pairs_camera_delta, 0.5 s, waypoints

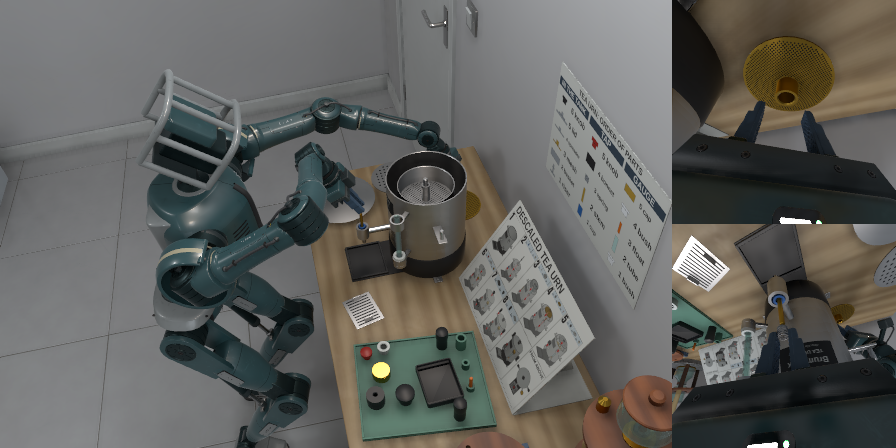R 61 -48 1720, 60 56 57, 0 -72 70, 14. L 367 -101 1956, 48 75 46, 51 -66 54, 52. Base. Camera 1432, -11 -69 -71

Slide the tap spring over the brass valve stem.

R: position x=+2 y=+9 z=+10 grip=-4 | L: position x=+0 y=+0 z=+0 | base forward=+0 left=+0 turn_left=+0.0
